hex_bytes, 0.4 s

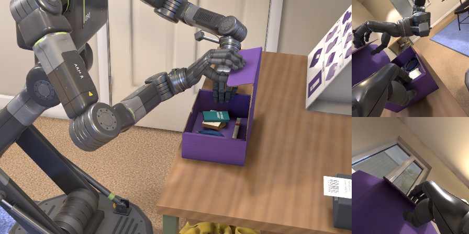R 184 686 1431, 96 18 -20, 20 -98 9, 33, tips 15 23 124, 20 73 126, 3 70 125, -13 68 122, -28 65 110. L 148 840 1562, -5 97 -25, 19 26 95, 4, tips 15 -36 124, 21 -54 126, 4 -55 125, -13 -56 121, -27 -60 109. Base. Camera 1662, 1 50 86, 100 -2 0

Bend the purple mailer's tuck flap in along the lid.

80D7AB81D89781D7FB70080080080081D83D7DF81A8887F77FE7FE8168018587F4800800800800800800FFF800800800800800800800800800800800800800800800800800800
